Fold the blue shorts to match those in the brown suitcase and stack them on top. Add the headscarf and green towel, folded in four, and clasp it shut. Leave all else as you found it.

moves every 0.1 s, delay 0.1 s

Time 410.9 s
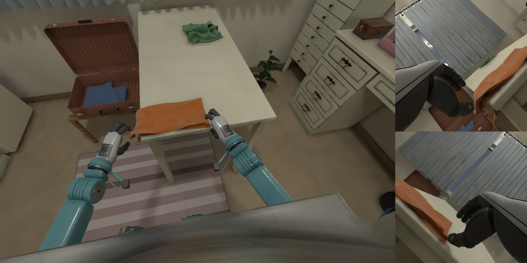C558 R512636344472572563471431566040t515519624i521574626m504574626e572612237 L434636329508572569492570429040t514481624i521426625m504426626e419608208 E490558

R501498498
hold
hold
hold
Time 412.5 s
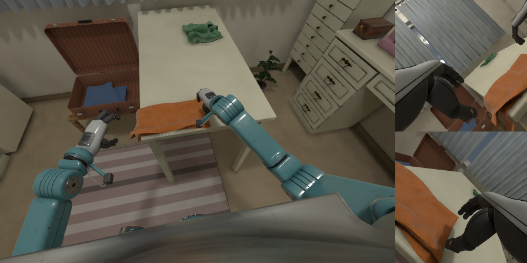C558 R504634364492597522470477592063t515508624i521585626m504586626e566605279 L430618327507577563492563423063t515492625i522414626m504414626e417608208 E490558

R492509519487503496500t500497500i500503500m500503500e487478536 L502491505499500500500t500504500i499496500m500496500
R492510519488503496500t500497500i500503500m501503500e484477534 L502492505499500500500t500503500m500497500
R493511519489502496500 L502491505499500500500i500497500
R494512516490502497500 L501491504499500500500
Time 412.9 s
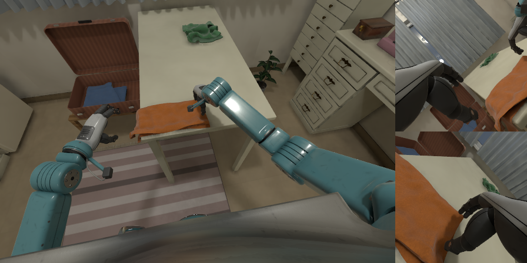C558 R501639372499600504472496596069t515505625i521589626m504589626e559595293 L431614329507578562492562422071t515496625i521410626m504410626e418609211 E490558

R496517510494501499500 L501491502
R499520504 L500491501
R500514501 L500494500
hold
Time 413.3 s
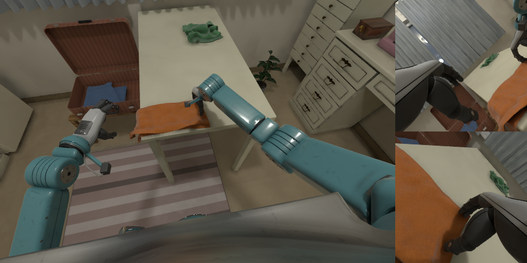C558 R500645374500600498473502596070t515504625i521589626m505589626e554593296 L431611330507579561492562422072t515496625i521409626m504410626e418609213 E490558

hold
R500500500
hold
R500501500
R500502500
R500502500
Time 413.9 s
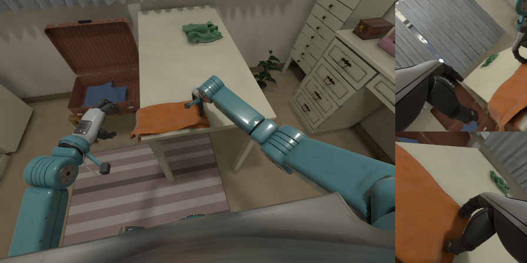C558 R500646374500600499473501596070t515504625i521589626m505589626e554593296 L431611330507579561492562422072t515496625i521409626m504410626e418609213 E490558

R500502500
R500502500
R500503500
hold
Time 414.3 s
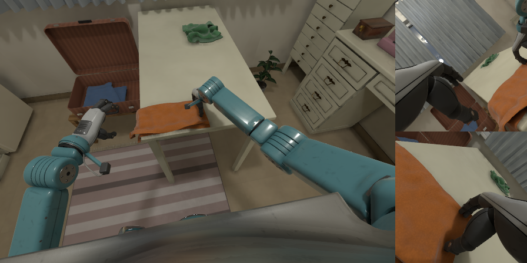C558 R500647374500600499473501596070t515504625i521589626m505589626e554593296 L431611330507579561492562422072t515496625i521409626m504410626e418609213 E490558

R501503500
R502503500i499501499
R504503500m499500500
R506503501
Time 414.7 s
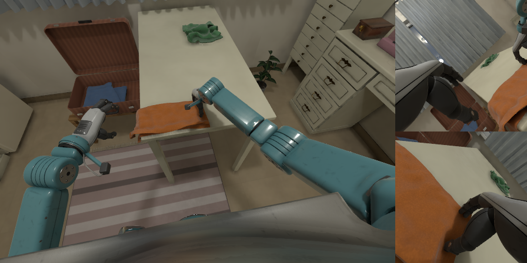C558 R500647375500600499473500596070t515504625i521589626m505590626e554594295 L431611330507579561492562422072t515496625i521409626m504410626e418609213 E490558

R506503501m499500500
R506502501
R506502500
R505503500
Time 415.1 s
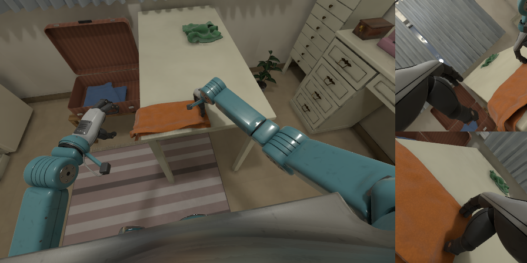C558 R503647375500600500473500596071t515504624i521590625m504590625e556594295 L431611330507579561492562422072t515496625i521409626m504410626e418609213 E490558

R505503500i501500500
R505503500
R506503501
R506503501i500500501
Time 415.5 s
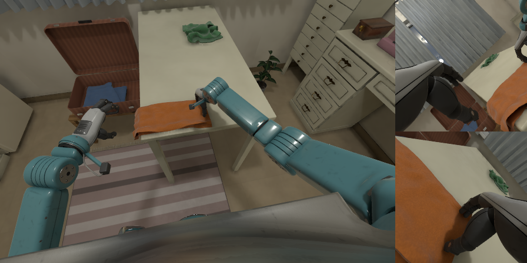C558 R504648375500600500473500596071t515504624i521590625m504590625e557594295 L431611330507579561492562422072t515496625i521409626m504410626e418609213 E490558

R506502500
hold
hold
hold
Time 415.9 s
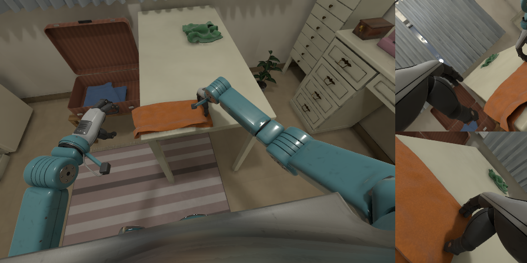C558 R506647376500600500473500596071t515504624i521590626m504590625e558594295 L431611330507579561492562422072t515496625i521409626m504410626e418609213 E490558

hold
Ri500499500
R501499499t500499500i500500499m500501500 Lt500501500m500498500
R501488498
R501477495500500500500i500502500m500502500 L501500500t500502500i500499500
R504474490503499501500m500501500 L503500498
